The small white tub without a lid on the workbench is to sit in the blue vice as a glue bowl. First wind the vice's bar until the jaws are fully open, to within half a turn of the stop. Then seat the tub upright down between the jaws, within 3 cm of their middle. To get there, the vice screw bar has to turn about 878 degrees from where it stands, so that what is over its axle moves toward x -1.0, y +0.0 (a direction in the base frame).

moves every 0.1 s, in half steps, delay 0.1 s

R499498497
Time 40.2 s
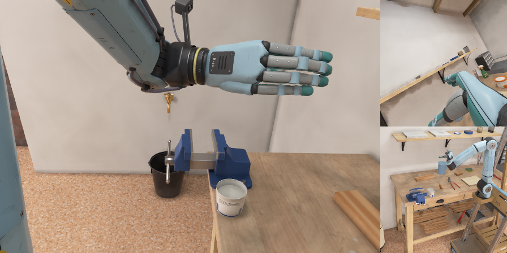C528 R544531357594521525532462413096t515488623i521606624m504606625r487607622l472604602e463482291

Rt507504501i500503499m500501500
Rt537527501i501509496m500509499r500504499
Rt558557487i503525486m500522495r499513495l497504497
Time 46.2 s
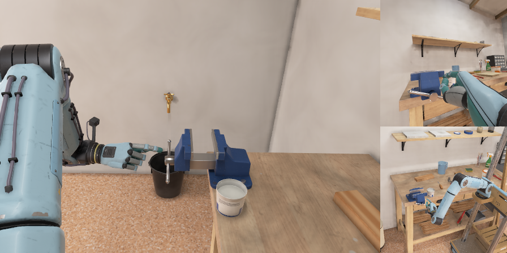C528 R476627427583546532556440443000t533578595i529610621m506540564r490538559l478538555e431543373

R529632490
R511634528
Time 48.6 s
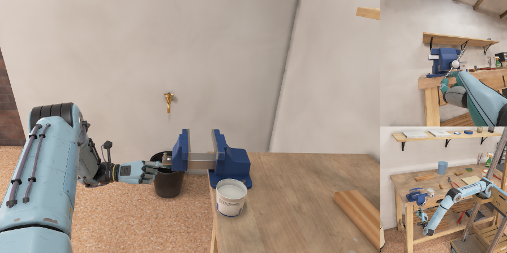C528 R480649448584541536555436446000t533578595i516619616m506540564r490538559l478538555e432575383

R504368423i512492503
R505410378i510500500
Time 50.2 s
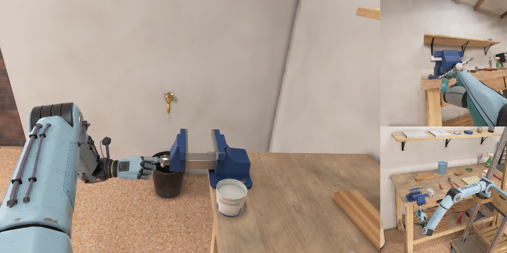C528 R479647451583541536555436446000t533578595i521610621m506540564r490538559l478538555e431574383

Ri505496501
Ri504498500
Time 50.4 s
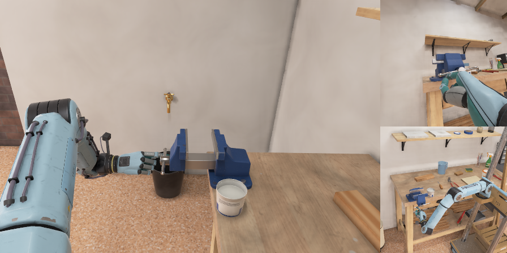C528 R479645451583542537555436447000t533578595i523606623m506540564r490538559l478538555e431573383

Ri505499500
Ri506502500
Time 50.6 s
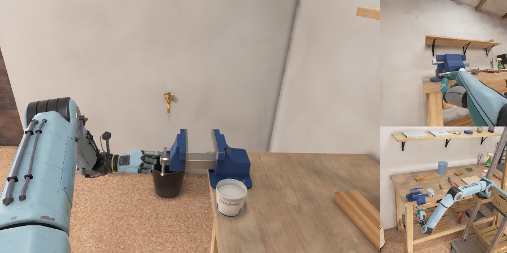C528 R479645451583542537555436447000t533578595i525603623m506540564r490538559l478538555e431573382

R494498499i506504499
R464498497
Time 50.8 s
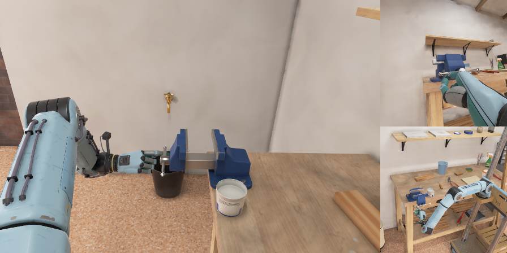C528 R479645451583542537556436447000t533578595i528603624m506540564r490538559l478538555e431573382

R434494493i503505498
R426460491501500505500i500505498
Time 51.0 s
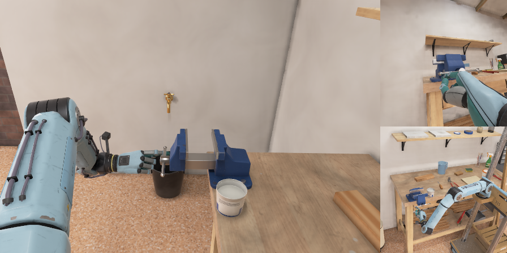C528 R478645451583542537555436447000t533578595i531605623m506540564r490538559l478538555e430573382

R441418490502502508500i498503499
R469376489505504515500i497502500
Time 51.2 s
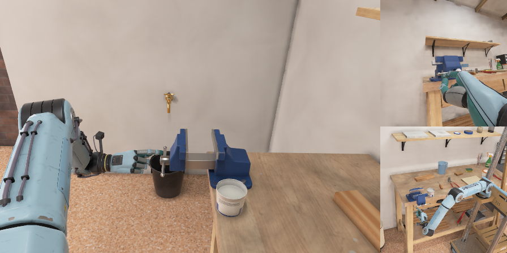C528 R472644451583542537556436447000t533578595i532608622m506540564r490538559l478538555e428572381

R491358488506506522500
R507350484507508527500
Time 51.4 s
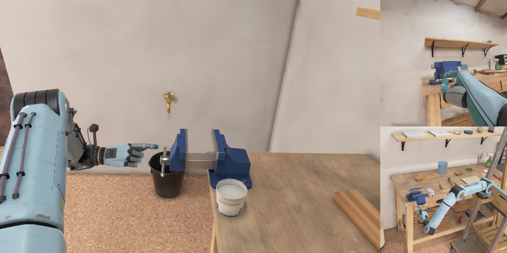C528 R468635450582544536557438446000t533578595i530610621m506540564r490538559l478538555e427564380

R522350476508510530500
R537360457509510531500
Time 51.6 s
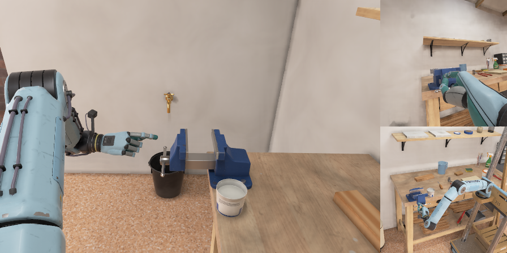C528 R468624449579549536561444444000t533578595i529610622m506540564r490538559l478538555e429553377

R555376439510510534500
R574406418510512534500
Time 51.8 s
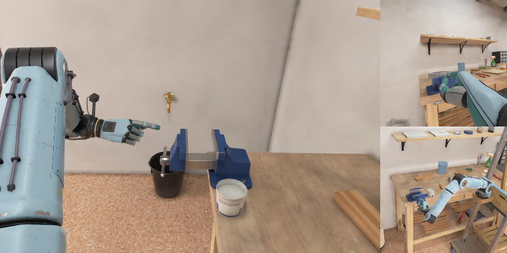C528 R470613447576555535564450441000t533578595i529610622m506540564r490538559l478538555e433540373

R588436403509512536500
R597464392509512536500
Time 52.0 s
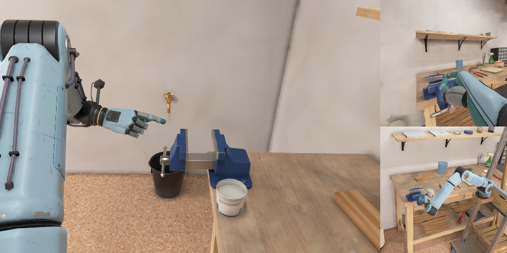C528 R475604441571561535566458438000t533578595i529610622m506540564r490538559l478538555e439528367

R600482387511512537500
R603496386511512537500
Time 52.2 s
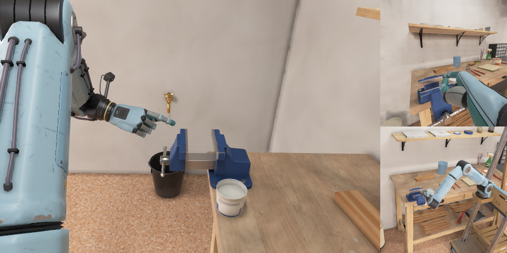C528 R482601434566567534568466435000t533578595i529610622m506540564r490538559l478538555e445518361

R603502386509512536500
R602508384509510536500
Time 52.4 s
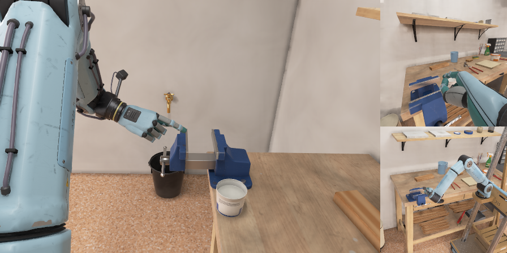C528 R490601425560572535569475432000t533578595i529610622m506540564r490538559l478538555e452510354

R602510384508510533500
R601514385508510530500
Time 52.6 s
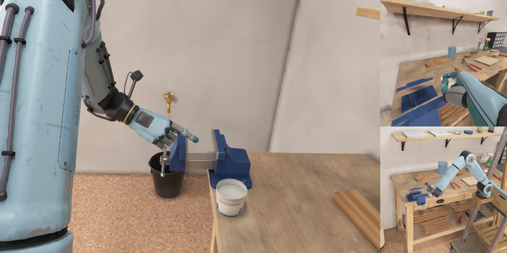C528 R498602416554576535569483429000t533578595i529610622m506540564r490538559l478538555e458504347

R600518387507510527500
R599520389506508522500
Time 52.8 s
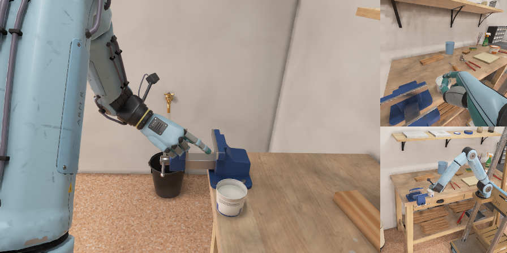C528 R506603407548580536568491427000t533578595i529610622m506540564r490538559l478538555e462499340

R595522391
R583520403502502508500
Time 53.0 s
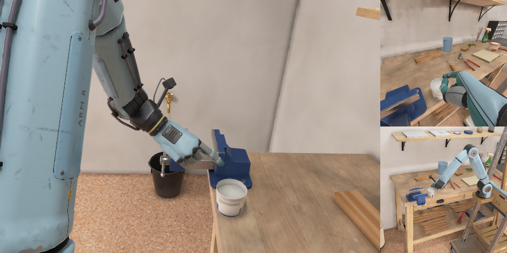C528 R514605398544582536567497426000t533578595i529610622m506540564r490538559l478538555e466496334

R567518419
R544512445
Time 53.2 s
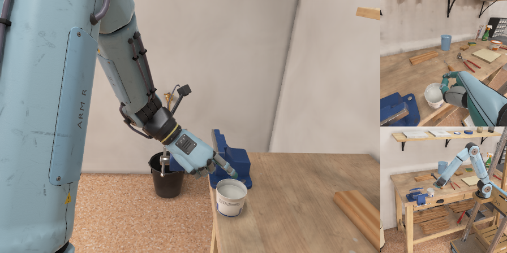C528 R521607390542583536566499425000t533578595i529610622m506540564r490538559l478538555e469494330

hold
hold
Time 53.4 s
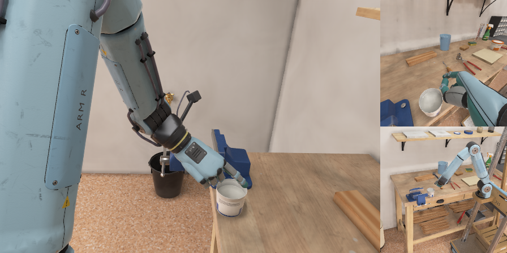C528 R525608385541583537566500425000t533578595i529610622m506540564r490538559l478538555e470493328

hold
hold
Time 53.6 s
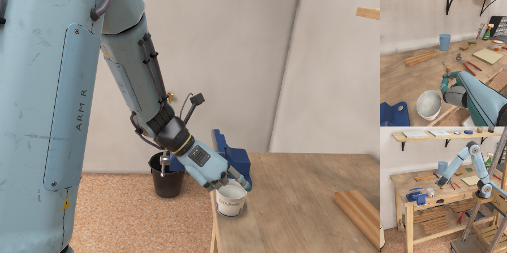C528 R527609384541584537566500425000t533578595i529610622m506540564r490538559l478538555e471492328

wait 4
R497498501
hold
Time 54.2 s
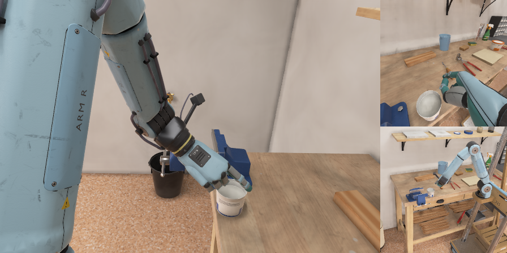C528 R527609384541584536566500425000t533578595i529610622m506540564r490538559l478538555e471493328

hold
hold
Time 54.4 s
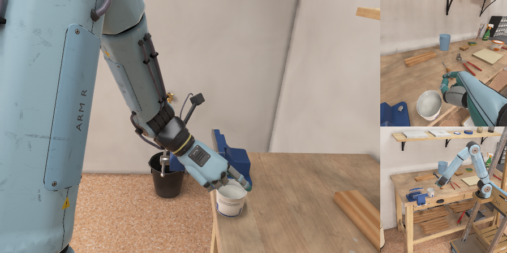C528 R526609384541584536566500425000t533578595i529610622m506540564r490538559l478538555e471493328

hold
R499498497t499494507i499499500m500499504
Rt497473523i497498501m499500522r500500501
Rt490439531i496497502m500526553r500500502l501500501
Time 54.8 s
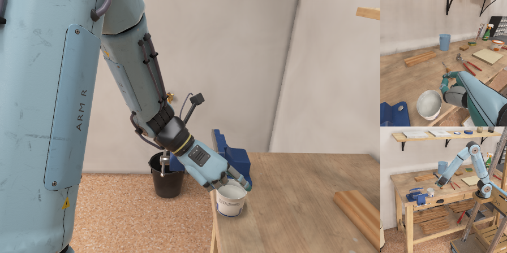C528 R526609384541584536566500425000t533577596i529610622m506540565r490538559l478538555e471493328

Rt487424521i496497502m501559555r500501505l501500502
Rt486439506i497497502m501558536l501501504
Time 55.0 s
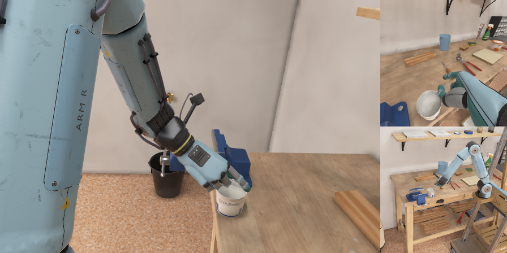C528 R526609384541584536566500425008t530552618i526609623m505540590r490538560l478538555e471493328

Rt490465497m501537509
Rt495485497m500519500
